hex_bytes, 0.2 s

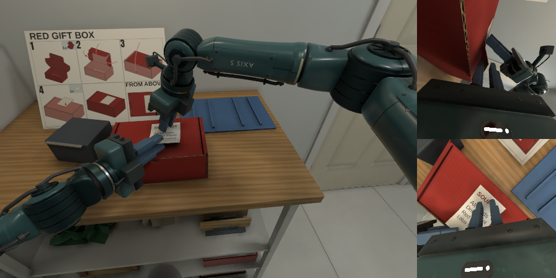R -110 308 425, -32 93 18, 48 -1 88, 16. L -115 299 341, 55 11 83, -3 -99 15, 13. Base. Camera 408, 0 64 77, 100 0 0

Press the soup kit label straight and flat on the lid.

800800800800800800DAB7FE802773800800800E17800800800
